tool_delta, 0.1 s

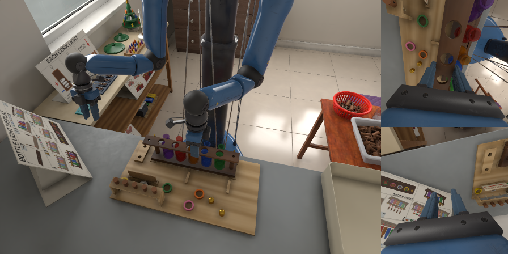R -424 658 672, -5 98 -20, 97 0 -26, 33. L 5 678 512, 0 100 0, 26 0 97, 41. Base. Camera 855, -2 74 67, 100 3 0

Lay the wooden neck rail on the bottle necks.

L499517501500501500490 B500500500
